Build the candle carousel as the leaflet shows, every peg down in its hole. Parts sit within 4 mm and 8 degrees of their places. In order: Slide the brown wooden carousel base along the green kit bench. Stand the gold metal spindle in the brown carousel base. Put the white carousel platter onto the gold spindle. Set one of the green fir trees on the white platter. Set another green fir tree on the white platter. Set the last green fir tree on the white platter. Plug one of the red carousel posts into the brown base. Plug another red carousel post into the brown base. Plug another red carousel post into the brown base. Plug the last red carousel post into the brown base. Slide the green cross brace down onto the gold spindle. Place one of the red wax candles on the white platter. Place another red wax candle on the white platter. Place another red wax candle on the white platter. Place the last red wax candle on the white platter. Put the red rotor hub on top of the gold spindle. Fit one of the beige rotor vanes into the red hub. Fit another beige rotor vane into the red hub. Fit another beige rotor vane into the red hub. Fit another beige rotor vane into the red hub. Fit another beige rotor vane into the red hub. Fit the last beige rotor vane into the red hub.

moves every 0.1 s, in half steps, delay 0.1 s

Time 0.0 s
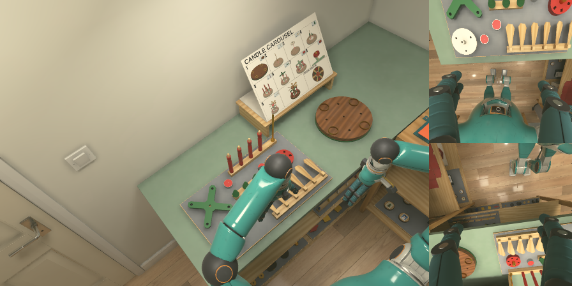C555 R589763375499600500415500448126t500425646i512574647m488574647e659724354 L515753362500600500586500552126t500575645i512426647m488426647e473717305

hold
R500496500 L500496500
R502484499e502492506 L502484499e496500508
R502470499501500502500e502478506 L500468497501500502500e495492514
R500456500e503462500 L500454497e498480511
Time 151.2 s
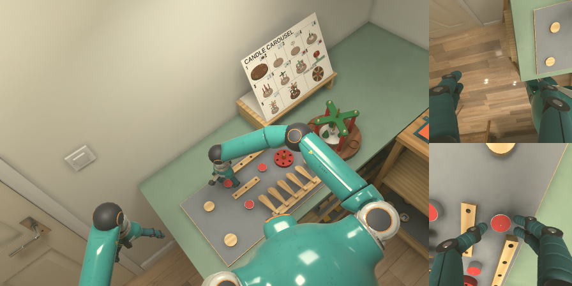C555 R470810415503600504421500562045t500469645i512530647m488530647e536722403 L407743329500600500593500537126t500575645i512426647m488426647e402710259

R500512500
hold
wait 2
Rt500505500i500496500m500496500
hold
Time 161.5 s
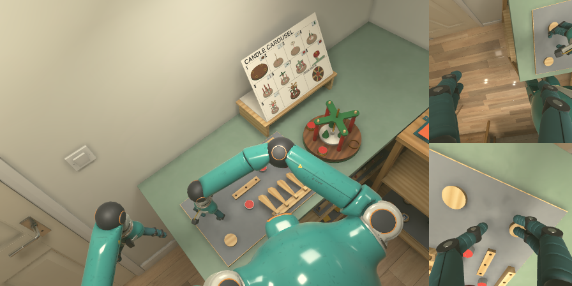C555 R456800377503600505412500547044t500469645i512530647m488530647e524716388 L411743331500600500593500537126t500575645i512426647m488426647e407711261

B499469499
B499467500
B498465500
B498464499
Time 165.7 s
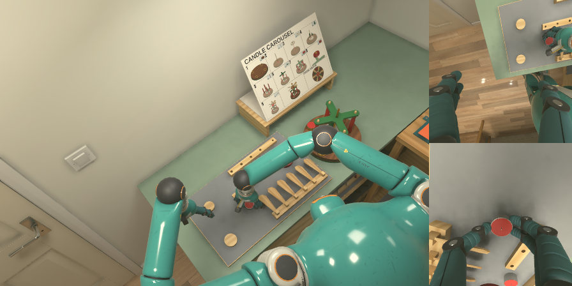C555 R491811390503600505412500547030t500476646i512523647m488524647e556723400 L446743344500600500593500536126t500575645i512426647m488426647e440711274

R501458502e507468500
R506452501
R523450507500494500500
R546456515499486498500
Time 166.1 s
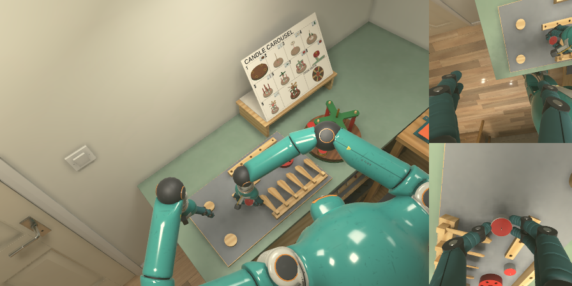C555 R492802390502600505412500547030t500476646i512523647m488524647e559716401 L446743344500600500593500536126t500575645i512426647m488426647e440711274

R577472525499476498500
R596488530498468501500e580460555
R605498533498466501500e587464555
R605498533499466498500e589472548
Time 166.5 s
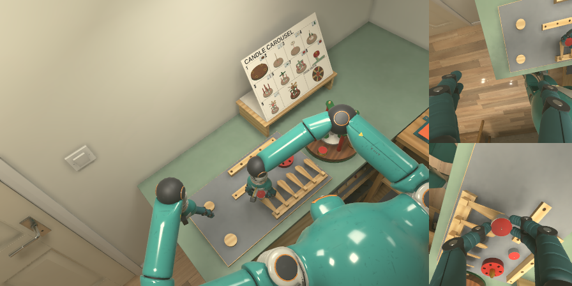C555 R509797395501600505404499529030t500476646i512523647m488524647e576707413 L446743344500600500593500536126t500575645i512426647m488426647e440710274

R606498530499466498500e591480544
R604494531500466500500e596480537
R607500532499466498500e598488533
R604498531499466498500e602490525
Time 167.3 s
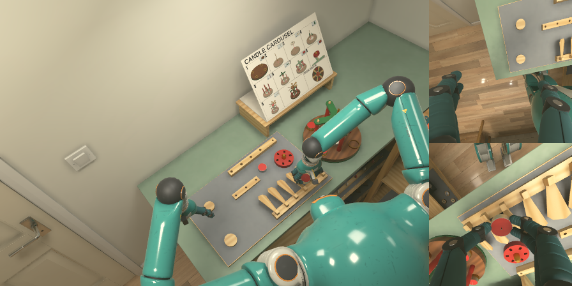C555 R554796409499600505402500478030t500476646i512523647m488524647e621702424 L446743344500600500593500536126t500575645i512426647m488426647e440711274

R605498533499468498500e620502487
R604498531499468498500e620506477
R604496531500466497500e617508466
R604498531502464499500e619510455
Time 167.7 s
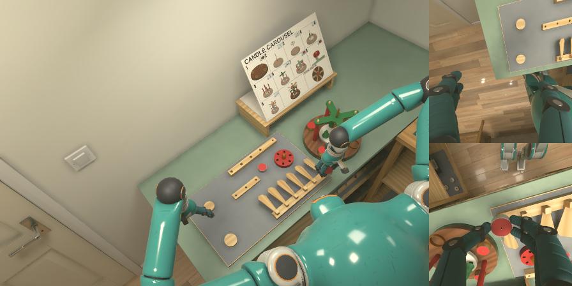C555 R577796416497600504411499455030t500476646i512523647m488524647e647703419 L446743344500600500593500536126t500575645i512426647m488426647e440711274

R602498535500460500500e615514446
R598498543499458498500e602516443
R584498562500464497500
R568498579500474497500
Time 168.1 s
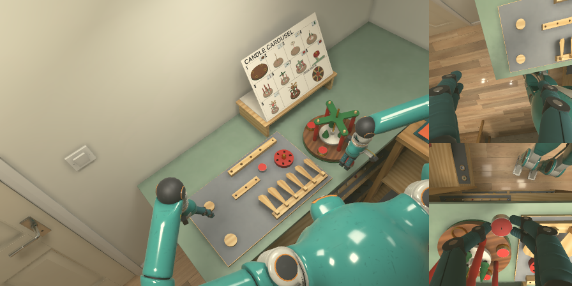C555 R599795424496600504427500432030t500476646i512523647m488524647e668706408 L446743344500600500593500536126t500575645i512426647m488426647e440711274

R544500595499480498500
R525504602500480500500
R513524590500482500500
R506542568502486499500e470512530
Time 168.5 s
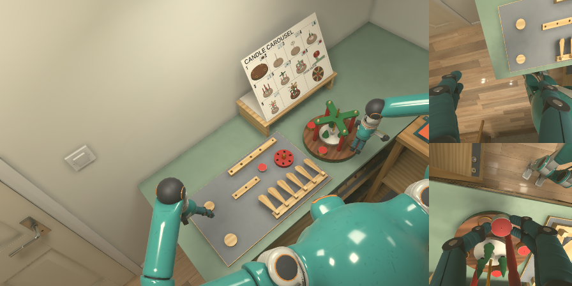C555 R608796444496600503438500421030t500476646i512523647m488524647e668709409 L446743344500600500593500536126t500575645i512426647m488426647e440711274

R503546538e475510524
R501536514
R500522503
R500508500500500500500
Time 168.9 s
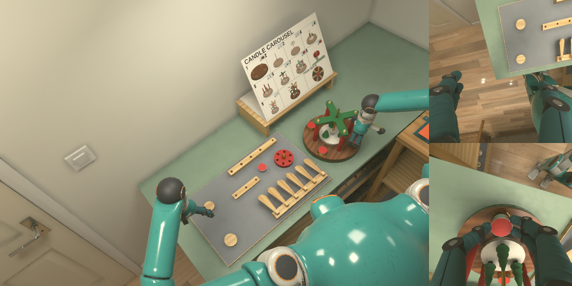C555 R609805452496600503442500419030t500476646i512523647m488524647e664711413 L446743344500600500593500536126t500575645i512426647m488426647e440711274

hold
hold
R500502500500500503500
R501506502499500506500
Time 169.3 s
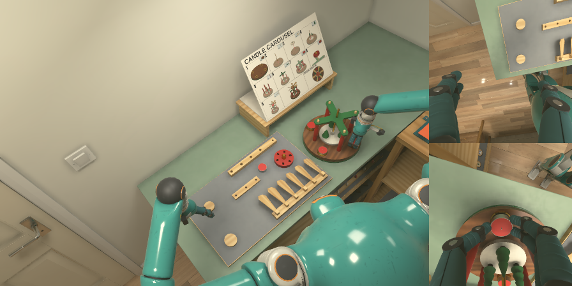C555 R608805452496600503442500419030t500476646i512523647m488524647e665712413 L446743344500600500593500536126t500575645i512426647m488426647e440711274

R501508502498500504500
R500508500
R497508500
R499508498
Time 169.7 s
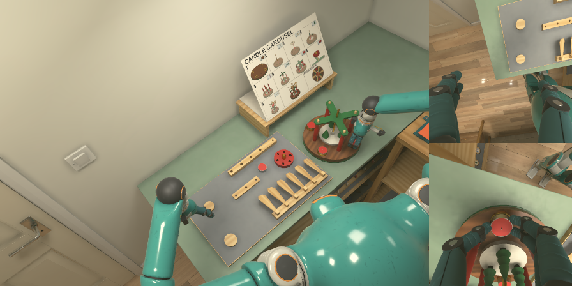C555 R609807452494600502442498419030t500476646i512523647m488524647e665712413 L446743344500600500593500536126t500575645i512426647m488426647e440711274

R500506500
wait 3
Rt500501500i500499500m500499500
R500498500t500499500i500499500m500499500
Rt500499500i500502500m500502500
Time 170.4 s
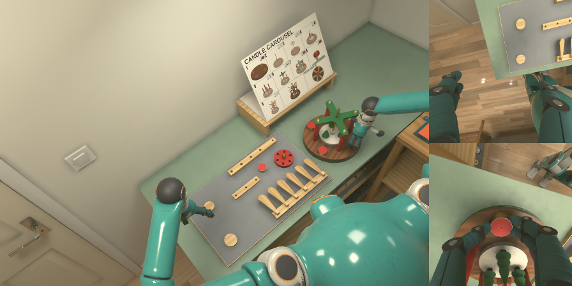C555 R609808452494600502442498419032t500475646i512524647m488524647e665713414 L446743344500600500593500536126t500575645i512426647m488426647e440711274

Rt500498500i500503500m500503500
Rt500497500i500504500m500504500
R500496500t500494499i500506499m500506499
R500478500m500504499
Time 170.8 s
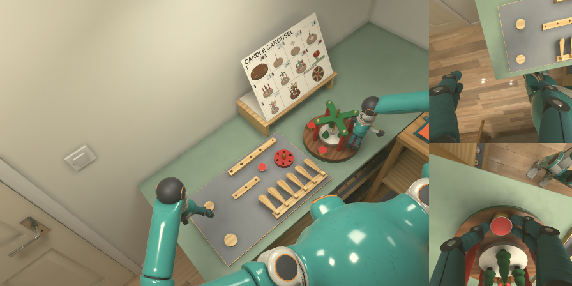C555 R609807452494600502442498419040t500471646i512528647m488528647e665713413 L446743344500600500593500536126t500575645i512426647m488426647e440711274

R502458499t500497499i500503499m500502499
R511446492i500501500
R517450480500504500500
R503462458500520500500
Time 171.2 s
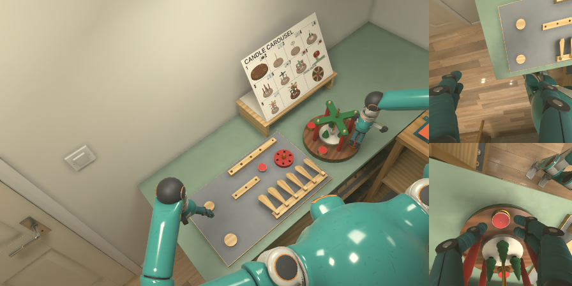C555 R610797450493600502441498419045t500468645i512530647m488530646e669710409 L446743344500600500593500536126t500575645i512426647m488426647e440711274

R482480433500540500500
R460492417500554500500t500501500e496482495
R446498413500562500500
R433502425500562500500
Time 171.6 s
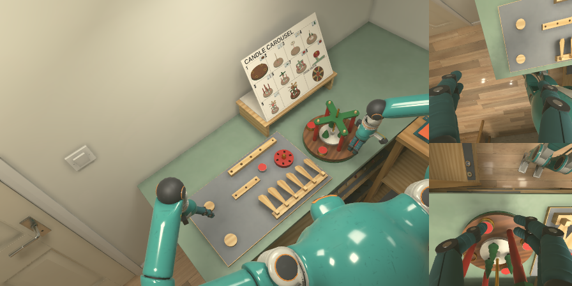C555 R603795434495600505416498445045t500469645i512530647m488530646e670707407 L446743344500600500593500536126t500575645i512426647m488426647e440711274

R428504444500562500500
R435502467500566500500
R445502484500570500500
R442502496500572500500e430486533
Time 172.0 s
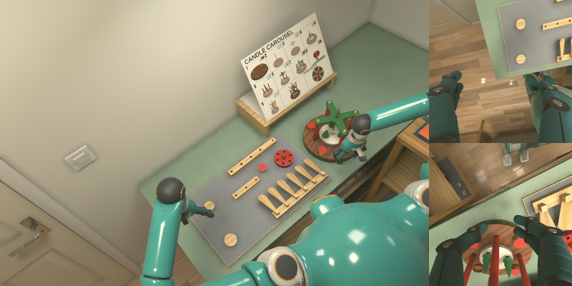C555 R589795425498600507401498490044t500469645i512530647m488530646e657704415 L446743344500600500593500536126t500575645i512426647m488426647e440711274

R434502502498572501500e417488533
R426502506498572501500e415488530
R423504508500572500500
R422502509500572500500
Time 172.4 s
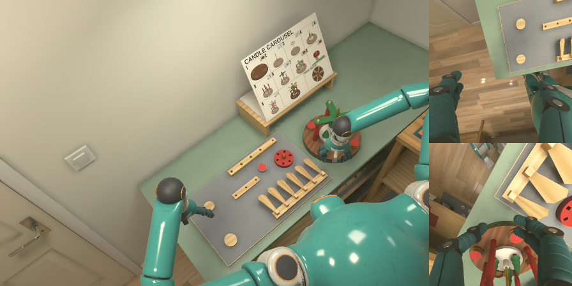C555 R574795426501600506409499542044t500469645i512530647m488530646e638702422 L446743344500600500593500536126t500575645i512426647m488426647e440711274

R422502506500572500500
R424502505500572500500e414500510
R424502505501572502500e415498504
R422502506503572500500
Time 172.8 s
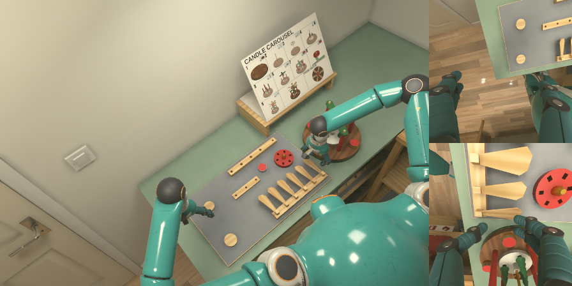C555 R557795428504600504443499582044t500469645i512530647m488530646e620702424 L446743344500600500593500536126t500575645i512426647m488426647e440710274

R424506505500572500500
R422500506501572502500
R423502508501572502500
R423504508501572502500e425510487
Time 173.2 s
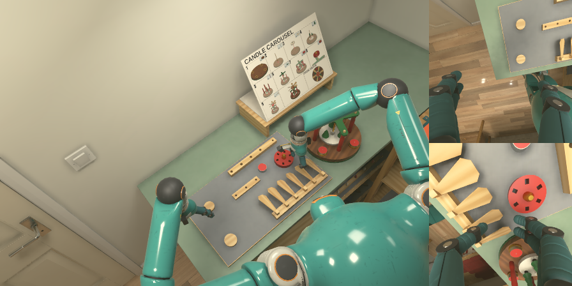C555 R540796429505600501493499600044t500469645i512530647m488530646e603705424 L446743344500600500593500536126t500575645i512426647m488426647e440711274

R424504505500572500500e424510482
R422502506502572499500
R422502506503572500500
R422502506501572502500
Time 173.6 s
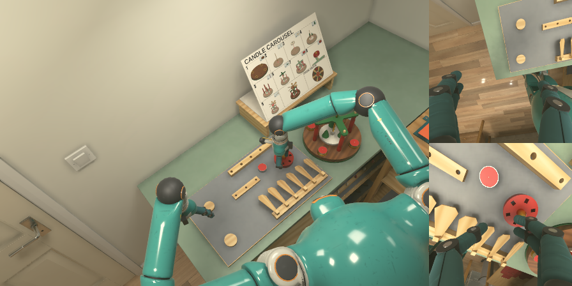C555 R524797430506600498545499589044t500469645i512530647m488530646e587708420 L446743344500600500593500536126t500575645i512426647m488426647e440711274

R426504506501570502500
R436506506501566502500e442522474
R448508504501560502500
R462518503501536502500
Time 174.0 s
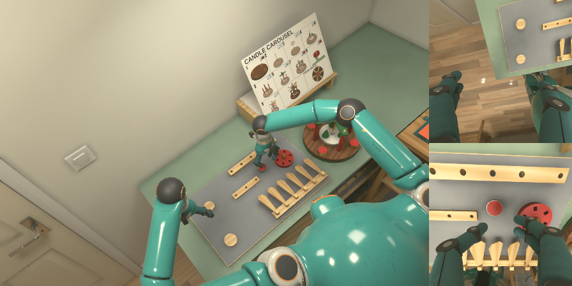C555 R510797432503600496582500557044t500469645i512530647m488530646e575714414 L446743344500600500593500536126t500575645i512426647m488426647e440711274

R478530501
R490522503501502502500
hold
R500500500
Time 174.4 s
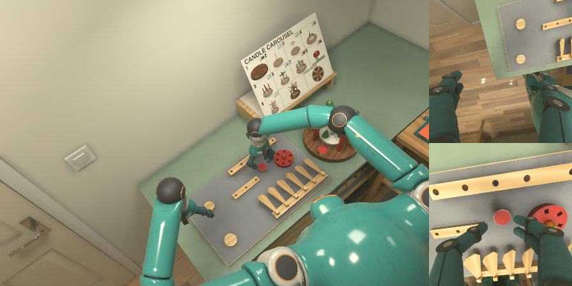C555 R507802432502600496585500552044t500469645i512530647m488530646e572718413 L446743344500600500593500536126t500575645i512426647m488426647e440711274

hold
R500502500
R503512500499498498500
R504524499
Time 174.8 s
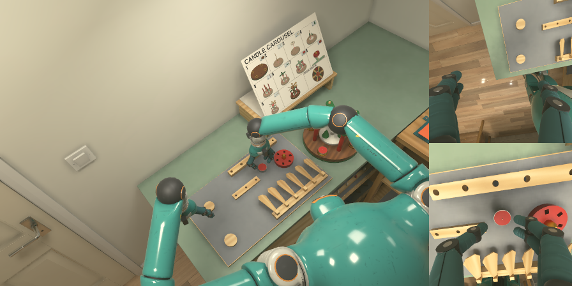C555 R507803432503600496585500553044t500469645i512530647m488530646e571719413 L446743344500600500593500536126t500575645i512426647m488426647e440710274

R503532500
R503532500
R500528500
R500522500
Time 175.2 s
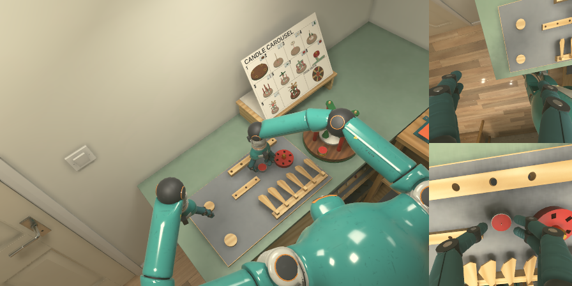C555 R507809432503600495585500553044t500469645i512530647m488530646e571723414 L446743344500600500593500536126t500575645i512426647m488426647e440711274

R500514500
hold
hold
Rt500505500i500496500m500497500
hold
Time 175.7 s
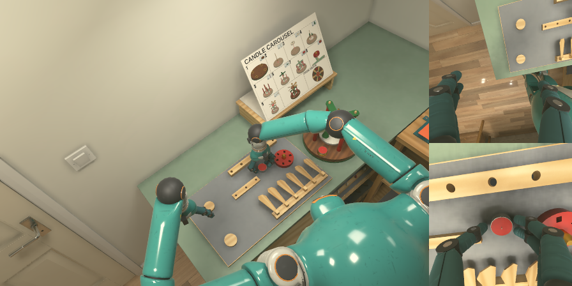C555 R507811432503600495585500553043t500470645i512530647m488530646e571724414 L446743344500600500593500536126t500575645i512426647m488426647e440711274

Rt500505500i500496500m500497500
Rt500505500i500496500m500497500
Ri500496500m500497500
Rt500504500i500496500m500497500
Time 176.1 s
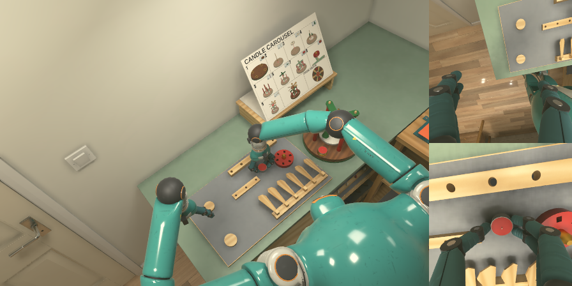C555 R507811432503600495585500553033t500476646i512526647m488526646e571724414 L446743344500600500593500536126t500575645i512426647m488426647e440711274

Rt500505500i500495500m500496500
Rm500497501
Rt500506500i500494499
Rt500507499i500493499m500497501
Rt500508498m500495500
Rt500507497m500493498
R500500500
R500488500
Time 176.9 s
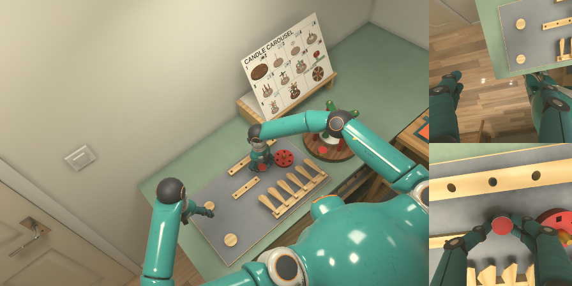C555 R507811432503600495585500553031t500477646i512525648m488524648e571724414 L446743344500600500593500536126t500575645i512426647m488426647e440711274

R500470500t500502499i500495499m500495499
R498444501i500493498m500494498e504460495
R500428500t500504498m500493498
R501416502t500507497i500493498
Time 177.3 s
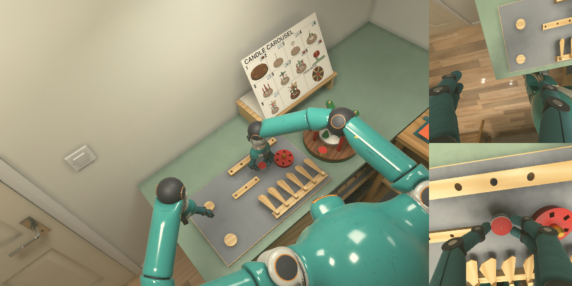C555 R507802432503600496585500553032t500475646i512524647m488523647e572716413 L446743344500600500593500536126t500575645i512426647m488426647e440711274

R500414500t500510497i500493498m500493498
R500412503
R498412501502500499500
R500410503e502456483
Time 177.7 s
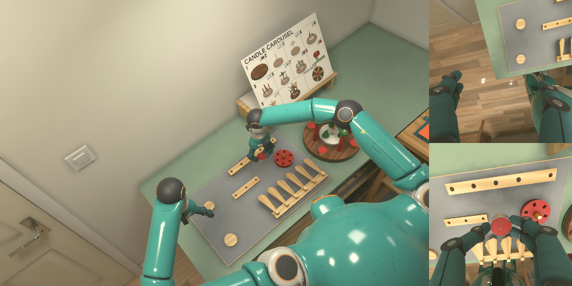C555 R507784432503600495585500553031t500475645i512523647m488522647e574707412 L446743344500600500593500536126t500575645i512426647m488426647e440711274

R500412500e501458482
R502412503e502464483
R509416506499502498500e506468488
R529424518499508498500e525466496
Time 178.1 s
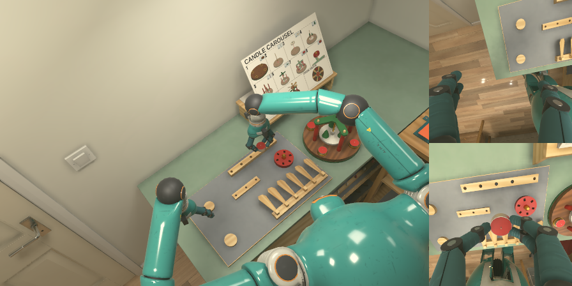C555 R508765432503600496585500553030t500475645i512523647m488522647e575699408 L446743344500600500593500536126t500575645i512426647m488426647e440710274

R553440533500514500500
R574464544500522500500
R587496552500528500500
R592512556500530500500e577486529
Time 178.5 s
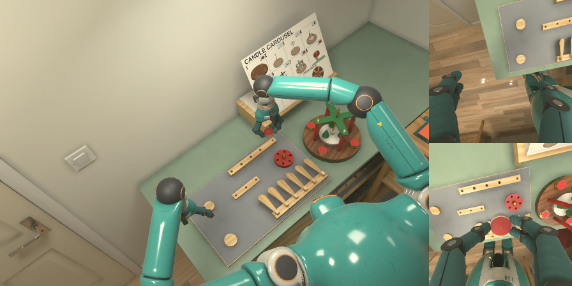C555 R520754439503600495591500542030t500475645i512523647m488522647e588693413 L446743344500600500593500536126t500575645i512426647m488426647e440711274

R592514556500528500500e574486522
R591514554500528500500
R592514556500528500500
R594516557500528497500
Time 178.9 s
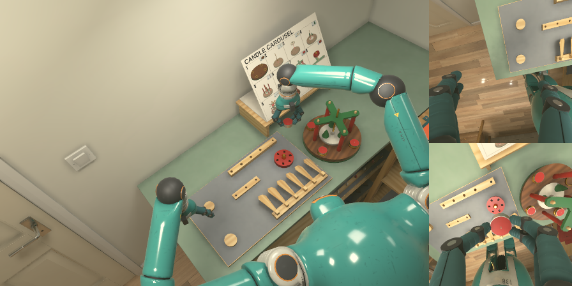C555 R540757451501600495598500522030t500475645i512523647m488522647e605691417 L446743344500600500593500536126t500575645i512426647m488426647e440711274

R592516556500526497500
R591514554500526500500e559504508
R592514556500528500500e555506506
R592514556502528499500e550510507
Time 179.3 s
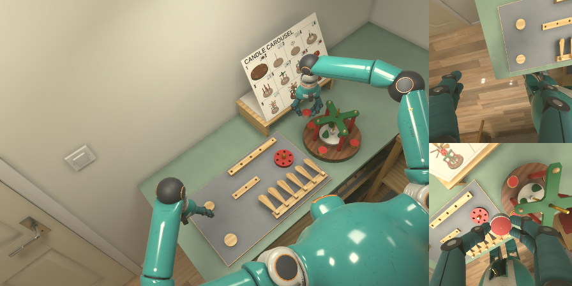C555 R560760463500600494600500502030t500475645i512523647m488522647e617693420 L446743344500600500593500536126t500575645i512426647m488426647e440710274

R592516556502526499500e548514507
R590514555502526499500e545514503
R590514555500528500500e538520507
R591520554500528500500e532522509
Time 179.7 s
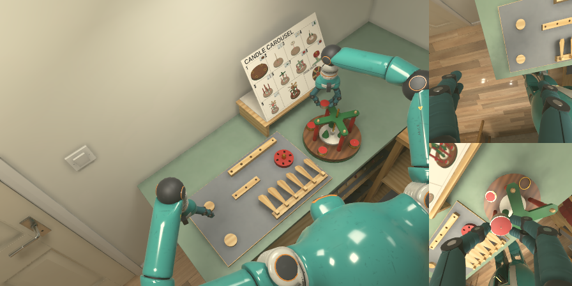C555 R580764475499600495598500481030t500475645i512523647m488522647e627697422 L446743344500600500593500536126t500575645i512426647m488426647e440711274

R590516555500528500500
R582534548500528500500
R569550541502524499500e529548515
R547568525502514499500e525546513
